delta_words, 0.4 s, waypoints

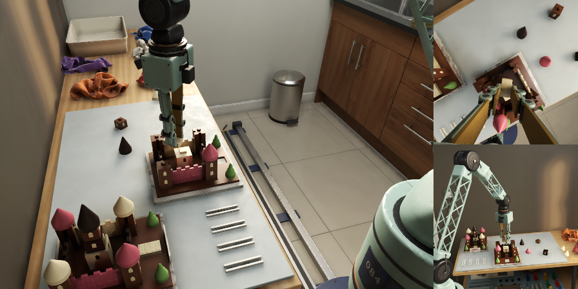R -118 522 750, -2 100 0, 35 1 94, 28. Base. Camera 1454, 0 60 80, 100 0 0

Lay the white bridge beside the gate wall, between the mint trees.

R right 87 down 7 away 23 ccw 28 tipright 1 close 2 B500500500
